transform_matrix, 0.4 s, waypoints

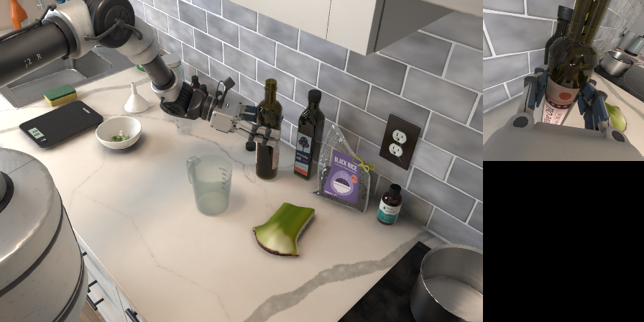R 684 -182 1075, 46 -85 -26, -88 -47 1, 60. Camera -92 -678 1738, 61 47 -64, 61 -79 0
matrix: 0.131 -0.880 0.456 0.684 -0.230 -0.474 -0.850 -0.182 0.964 0.007 -0.265 1.075; gripper: 0.060

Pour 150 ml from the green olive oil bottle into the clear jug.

matrix: -0.011 -0.867 0.499 0.658 -0.316 -0.470 -0.824 -0.149 0.949 -0.167 -0.269 1.122; gripper: 0.050
